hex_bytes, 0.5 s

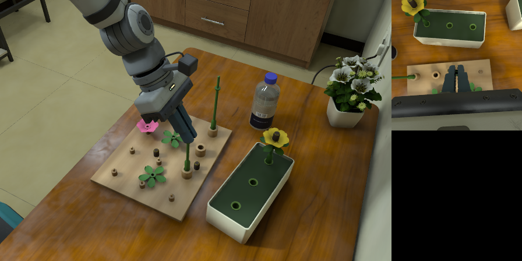R 7 491 463, 47 85 -22, -43 1 -90, 4. Camera 631, 3 72 69, 100 -4 0

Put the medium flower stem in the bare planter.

96C83B67B7E6804831FFF
